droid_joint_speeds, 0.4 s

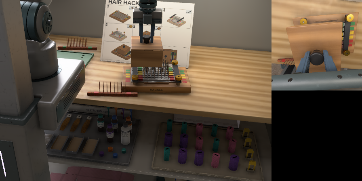R joints 2 45 -50 108 45 49 95, 442 -305 197, 0 0 -100, 17 -99 0, 31. Torso joints 585. Base. Camera -883 -466 716, 86 13 -49, 16 -99 2

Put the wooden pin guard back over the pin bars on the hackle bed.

[0.11, 0.09, 0.02, -0.16, -0.01, 0.09, 0.02, 0.99, 0.000, 0.000, 0.000, 0.000]
